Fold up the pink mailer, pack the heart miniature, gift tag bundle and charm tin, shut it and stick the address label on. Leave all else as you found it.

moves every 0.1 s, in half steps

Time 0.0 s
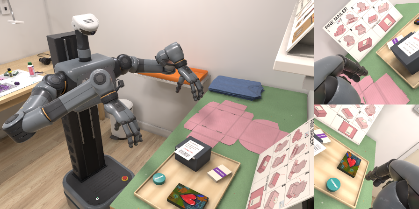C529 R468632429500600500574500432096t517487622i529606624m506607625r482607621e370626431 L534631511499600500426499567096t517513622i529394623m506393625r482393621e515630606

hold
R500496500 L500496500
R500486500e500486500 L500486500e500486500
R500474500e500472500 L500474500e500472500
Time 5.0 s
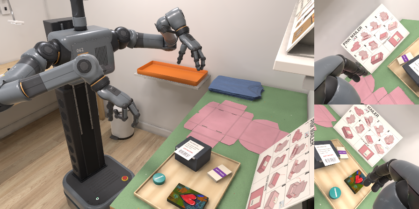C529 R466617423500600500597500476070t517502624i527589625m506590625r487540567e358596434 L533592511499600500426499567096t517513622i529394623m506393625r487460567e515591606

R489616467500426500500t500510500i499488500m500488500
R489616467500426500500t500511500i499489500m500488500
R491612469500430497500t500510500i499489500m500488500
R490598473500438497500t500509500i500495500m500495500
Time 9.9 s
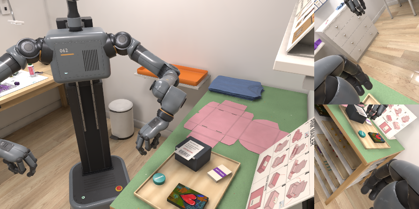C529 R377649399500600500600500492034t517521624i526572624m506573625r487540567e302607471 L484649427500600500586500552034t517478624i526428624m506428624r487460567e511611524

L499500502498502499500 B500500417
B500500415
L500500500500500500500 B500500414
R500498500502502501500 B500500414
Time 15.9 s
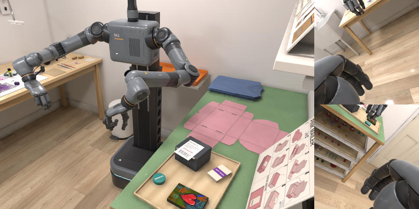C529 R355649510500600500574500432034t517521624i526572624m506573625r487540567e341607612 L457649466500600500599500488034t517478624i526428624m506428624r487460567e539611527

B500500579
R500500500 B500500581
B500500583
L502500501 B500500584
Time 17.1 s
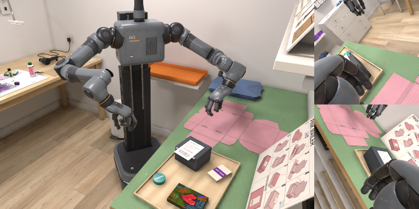C529 R465649465500600500600500501034t517521624i526572624m506573625r487540567e385607530 L570649503500600500580500560034t517478624i526428624m506428624r487460567e587611603

B500500580
B500500577
B500500574
B500500570
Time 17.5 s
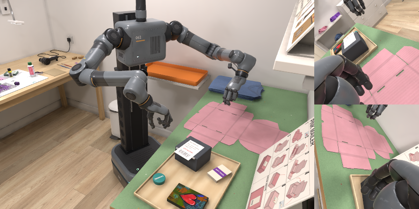C529 R503649470500600500597500524034t517521624i526572624m506573625r487540567e409607513 L595649531500600500564500577034t517478624i526428624m506428624r487460567e589611632

B500500566
L498500499 B500500562
B500500558
B500500553
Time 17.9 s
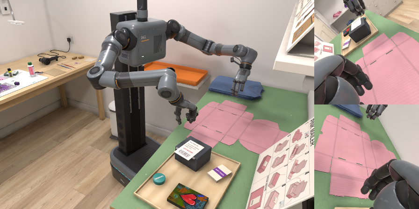C529 R532649479500600500591500542034t517521624i526572624m506573625r487540567e432607505 L611649557500600500549500587034t517478624i526428624m506428624r487460567e585611655

B500500547
R498500499 B500500542
B500500537
L498498499 B500500532
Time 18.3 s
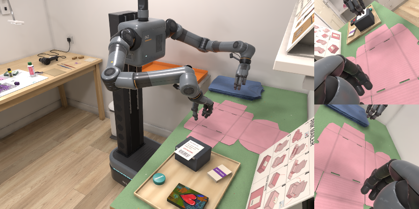C529 R550649489500600500584500554034t517521624i526572624m506573625r487540567e448607501 L619649577500600500537500593034t517478624i526428624m506428624r487460567e580611670

R498498499 B500500526
L498500499 B500500520
R497500500 B500500514
R496500499 L498500496 B500500507
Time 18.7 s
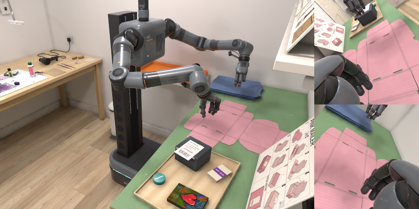C529 R559649495500600500581500559034t517521624i526572624m506573625r487540567e456607500 L621649587500600500530500595034t517478624i526428624m506428624r487460567e577611678

R497500498
hold
hold
hold
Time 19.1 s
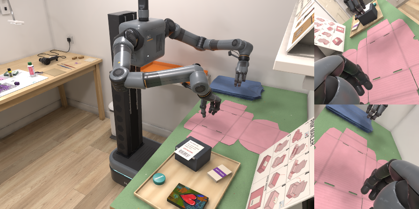C529 R559649495500600500580500560034t517521624i526572624m506573625r487540567e456607500 L621649587500600500530500595034t517478624i526428624m506428624r487460567e577611678

hold
R493532500 L496532495
R485566497500502500500 L493566490500502500500
R482586494500504500500 L491586486500504500500
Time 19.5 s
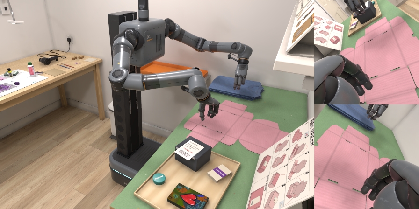C529 R557656495500600500581500559034t517521624i526572624m506573625r487540567e454609501 L621656586500600500531500595034t517478624i526428624m506428624r487460567e576614677

R482588494 L493588485
R481586496500502500500 L492586487500502500500
R484574495500504500500 L493574490
R490544497 L495544494501502498500
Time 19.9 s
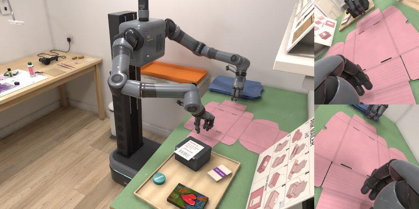C529 R553674493500600500582500557034t517521624i526572624m506573625r487540567e452616504 L619674583499600500533500595034t517478624i526428624m506428624r487460567e573620672

R499514502498500499500 L497514500
hold
hold
hold
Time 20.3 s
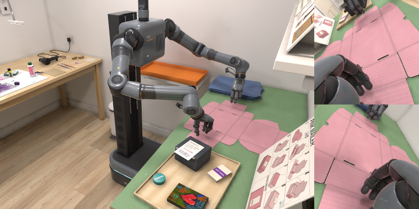C529 R553676494500600500582500557034t517521624i526572624m506573625r487540567e452616504 L619675583500600500533500594034t517478624i526428624m506428624r487460567e573620672

R498500499
R497512498 L500510497
R496532499 L498530499
R496542502 L499540502
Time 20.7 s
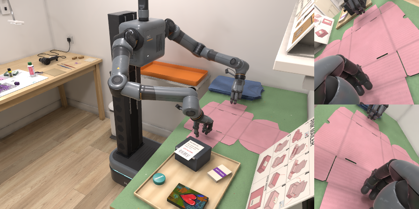C529 R552679494500600500582500557034t517521624i526572624m506573625r487540567e452617505 L619678582500600500533500594034t517478624i526428624m506428624r487460567e573621671

R499534502 L499536502
R502520501 L500522500
hold
L500514500
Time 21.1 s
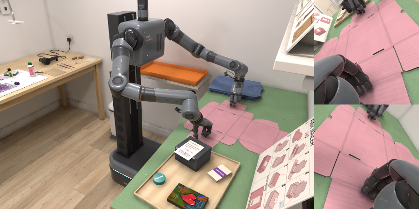C529 R552682494500600499582500557035t517521623i526572624m506573625r487540567e453619506 L618682583501600500533500594034t517478624i526428624m506428624r487460567e572622670

Lt500501500
Rt500501500
Li500499501
R499510502 L499510502i500498501
R498510503 L495508506
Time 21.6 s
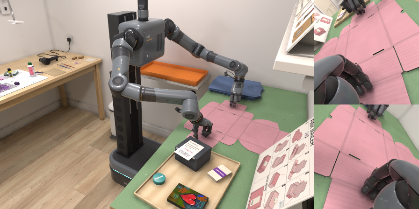C529 R552682494500600499582501557035t517521623i526572624m506573625r487540567e453619506 L618682582501600500533500594034t517479624i526429625m506428624r487460567e572622670

R494508508503498500500 L489508512
R489508515 L479508522502498501500
R485508524502496501500 L472508532502496501500i500498500
R482508529500494500500t502502501 L466508540502494501500
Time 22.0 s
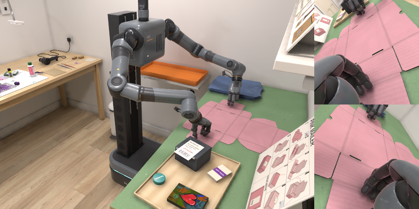C529 R551682496500600499581500558035t515521623i526572624m506572625r487540567e450619506 L615682586500600500531500595035t517479624i526427625m506428624r487460567e570624677

R479508532501494498500 L460510545502494501500
R477510532503494500500 L459508547502494501500
R476510530502494501500t503501500 L459508542502496501500
R480510528502496501500t504500500 L467508535502496501500i500501500e480494548
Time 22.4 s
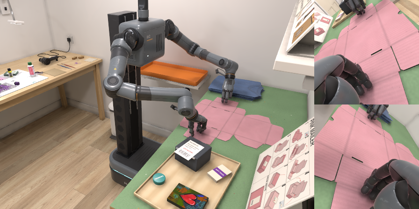C529 R547682503500600499578500562033t515523624i526572624m506572625r487540567e445618506 L607682595500600500527500596035t516478623i526426625m506428624r487460567e564624689

R485510521e486496499 L474508528i500502500
R489510515503498500500t504499500 L482508519502498501500
R493510510t503499500 L490508510
R497498500 L499496504499500502500i500503499
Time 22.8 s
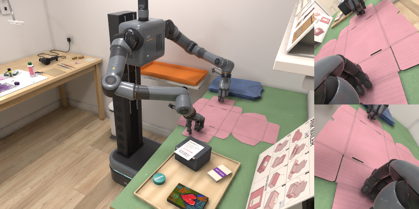C529 R545682506501600499577500563034t517522623i526572624m506572625r487540567e443618506 L603682599501600499525500597035t516479623i526426625m506428624r487460567e562623695

R503476490506500499500t503499500 L507474497498500503500
R500458476516500485500t501499500 L518458503481500506500
R489460460534500460500t498499500 L526460522452500512500i500499500
R480470456543500447500t498500500 L527472537437500516500i500499501
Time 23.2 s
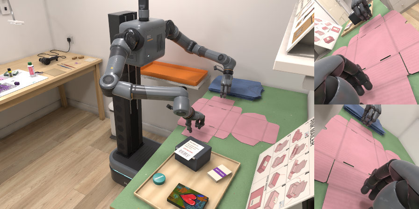C529 R545675501514598512576482563035t519521623i526572624m506573625r487540567e440618507 L607675600495598483525518595035t517479624i526429624m506428624r487460567e560623698

R479478458543500447500t498500500 L527480537435500515500
R485488469533500462500 L523488526450500511500
R496498485517500483500 L512498511475500507500
hold
